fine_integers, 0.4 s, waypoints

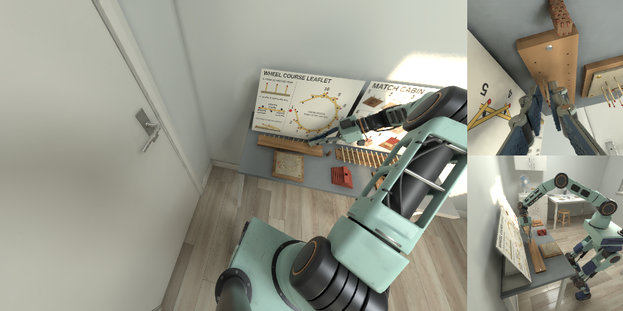R 581 50 50, -19 67 -71, -96 -27 1, 13. Camera -19 168 650, 48 26 -84, 47 -88 0
58099,5006,5044,-20303,15416,8370,1257

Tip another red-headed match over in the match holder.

58113,5022,5033,-20308,15428,8362,0
